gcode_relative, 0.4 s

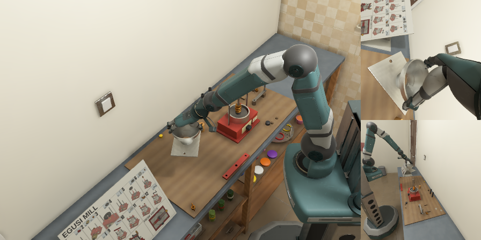R 528 -195 308, 2 -35 -94, 100 5 0, 96, tips 17 -16 121, 22 112 121, 4 110 124. Base. Camera 426 804 1378, 8 -70 -71, -100 -4 -8

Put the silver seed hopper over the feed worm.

G91 G1 X-9.4 Y104.5 Z41.2 A0.1 B-0.2 C11.4 S96.0
